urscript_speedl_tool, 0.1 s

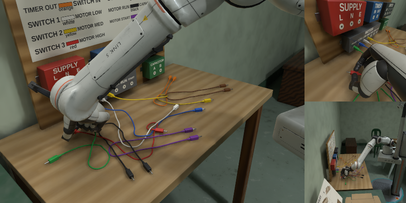R -272 474 676, -45 88 16, 33 0 94, 0, tips 25 51 155, 26 79 157, 9 64 88, -14 61 78, -31 60 71. Base. Camera 497, -2 48 88, 100 4 0

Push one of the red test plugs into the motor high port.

speedl(in_tool([-0.009, 0.003, -0.139, -0.02, -0.05, 0.18]), a=5)
rq_move(255)
set_thumb([0.000, 0.000, 0.000])
set_index([0.000, 0.000, 0.000])
set_middle([0.000, 0.000, 0.000])
set_ring([0.000, 0.000, 0.000])
set_little([0.000, 0.000, 0.000])
set_base([0.000, 0.000, 0.00])
